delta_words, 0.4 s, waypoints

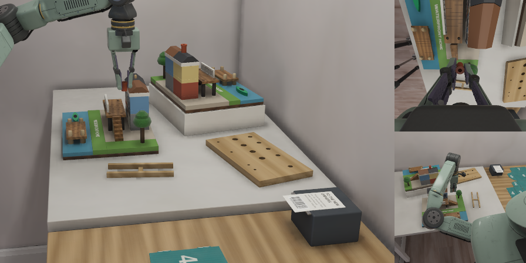R -196 459 1590, 0 100 -1, 98 0 22, 16. Base. Camera 645, 1 36 93, 100 -2 0

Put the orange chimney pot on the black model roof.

R right 12 up 31 away 98 tipaway 0 close 5 B500500500
